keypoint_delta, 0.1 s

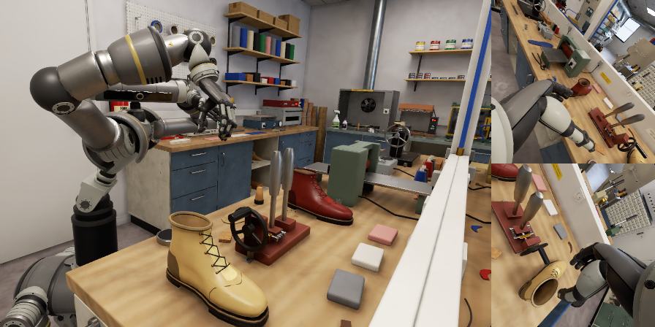R -72 90 670, -25 96 -13, 93 20 -31, 48, tips 13 9 105, 18 70 106, 3 70 105, -10 70 102, -23 71 92. L -139 77 1201, 34 39 -86, -83 -30 -46, 81, tips 13 10 103, 18 -89 104, 3 -89 105, -11 -90 102, -24 -88 86. Camera 441, 1 23 97, 100 -5 0

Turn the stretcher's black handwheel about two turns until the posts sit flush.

R517519509476481463486500493t500500500i500500500m500500500r500500500l500500500 L500500500
